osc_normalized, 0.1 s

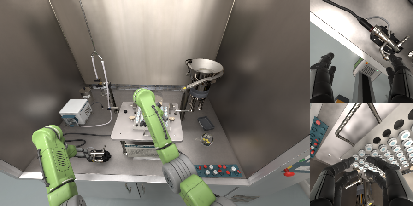R 599 -25 275, 31 -29 -90, 69 72 0, 26, tips 18 -22 147, 18 20 147, -18 17 145, -18 -17 145. L 407 435 142, 0 0 -100, 57 -82 0, 126, tips 18 74 147, 18 -74 147, -18 -74 147, -18 74 147. Base. Head 0 41. Camera 119 3 826, 75 0 -66, 0 -100 0

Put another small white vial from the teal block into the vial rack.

[-0.036, -0.136, 0.007, 0.002, -0.002, 0.018, 0.55, 0.000, 0.000, 0.000, 0.000, 0.000, 0.000, 0.000, 0.007, 0.004, 0.000, 0.000, 0.000, -0.002, -0.001, 0.001, 0.000, 0.000, 0.000, -1.00, 0.000, 0.000, 0.000, 0.000, 0.000, 0.000, 0.000, 0.000, 0.000, 0.000, 0.000, 0.000, 0.000, 0.000, 0.000, 0.000, 0.000]
